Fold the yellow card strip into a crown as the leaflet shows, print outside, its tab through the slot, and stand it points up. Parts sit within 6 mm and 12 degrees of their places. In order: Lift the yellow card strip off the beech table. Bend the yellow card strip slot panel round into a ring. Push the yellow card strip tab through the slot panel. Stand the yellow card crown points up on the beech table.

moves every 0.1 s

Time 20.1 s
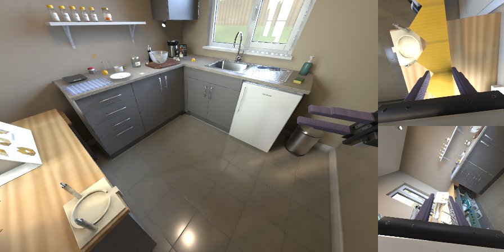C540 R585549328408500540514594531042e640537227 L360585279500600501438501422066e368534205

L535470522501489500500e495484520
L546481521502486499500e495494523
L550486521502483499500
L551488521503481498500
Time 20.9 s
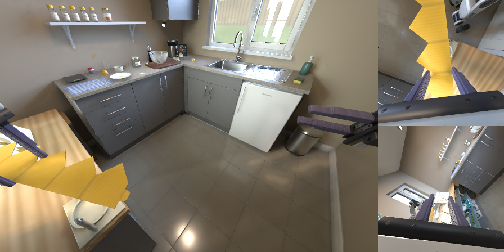C540 R585549328408500540514594531042e640537227 L401569297500600509486508401066e365532234

L551489520504476496500e508503550
L551489520504475496500e512499552
L551489520504475496500e517497553
L550489520503474495500e522495553
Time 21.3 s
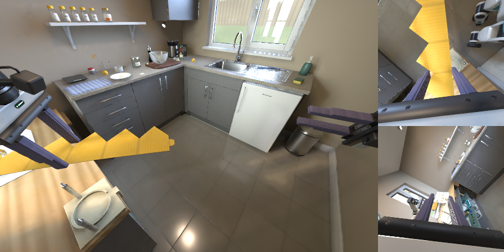C540 R585550328408500540514594531042e640537228 L424565306500599515524515404066e370533257

L550489521503474494500e525486547
L551489521504475494500e526476539
L551488520504475494500e527468532
L551488520504475494500e530469530
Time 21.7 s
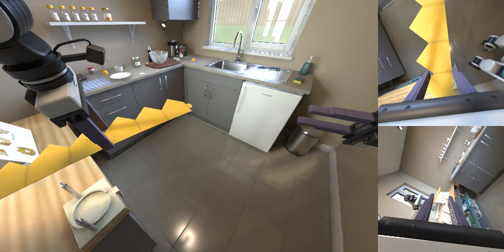C540 R585549328408500540514594531042e640537227 L447559315501598521560516422066e382523277

L550489521504475493500e534477530
L550489521504476493500
L551489520504478493500
R499500500 L551489520504479493500
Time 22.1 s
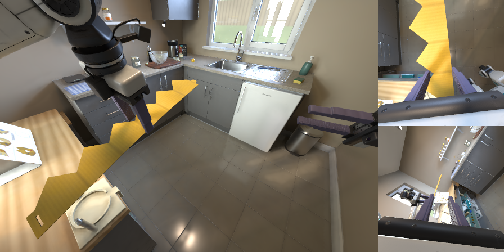C540 R585549328408500540514594531042e640537227 L469554325501596526585513450066e400513290

R492500500500499500500 L551488520504480492500
R483500500500498500500 L550488521503481493500
R468499501500495500500 L550489521503483493500e546485512
R455500501500491500500 L550489520503485494500
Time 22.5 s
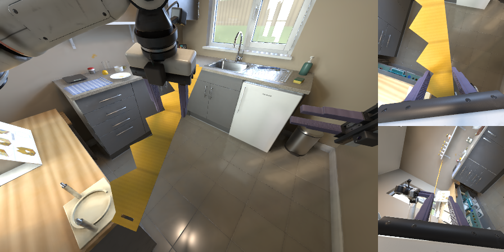C540 R577549328407500536512594532042e640537230 L492549334502595531597506477066e421507298

R448499500500489500500 L544490518503487495500
R447500500500488500500 L538491516502490495500
R446499500500488500500 L527493512502494496500
R446499500500488500500 L515496507502497498500
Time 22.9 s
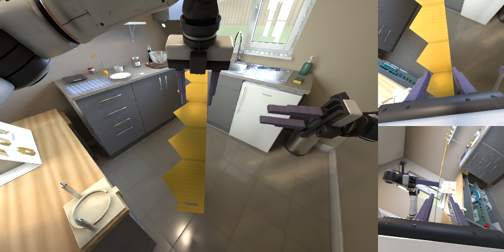C540 R554549328402500519506594534042e637539243 L509545340502594534600501493066e438504300

R446499500500489500500e488499535 L506499503
R447500501500492500500 L502500501500500499500
R447499502500496500500 L500500501
R448500503
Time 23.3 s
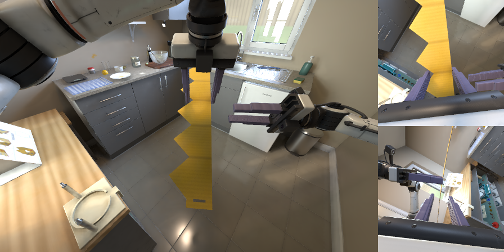C540 R533549328400500506502594534042e631539258 L511545341502594534600500494066e440504300

R450500503 L499500500
R454500503
R465500503e487499519
R479500502500501500460
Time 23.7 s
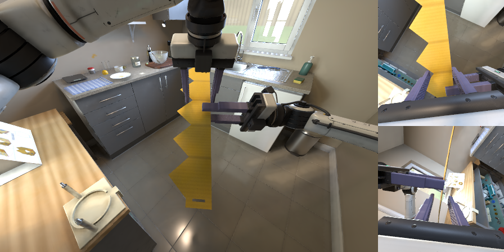C540 R510548330400500506502594534042e625540268 L510545341502594534600500494066e440504300

R491499501500501500460
R498499500500500500460
hold
hold
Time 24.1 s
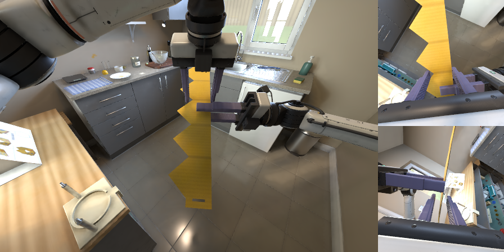C540 R507548330400500506502594534023e623539269 L510544341502594534600500494066e439504300

R501500500500500500477
R501500500
hold
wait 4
L500500500500500500520
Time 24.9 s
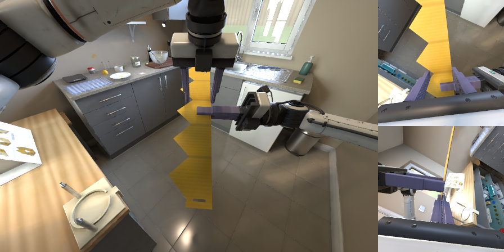C540 R507548330400500506502594534001e624539269 L511544341502594534600500494066e440504300

hold
hold
R500500500
hold
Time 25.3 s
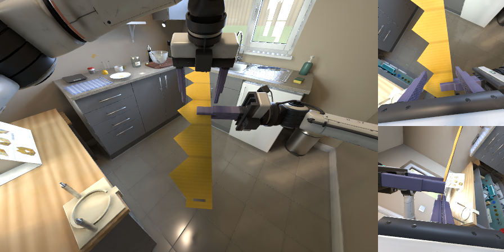C540 R507548330400500506502594534000e624539269 L510544341502594534600500494086e440504300

hold
L500496498
L500488496
L499478493504502499500
L497470490510507498500e485483492
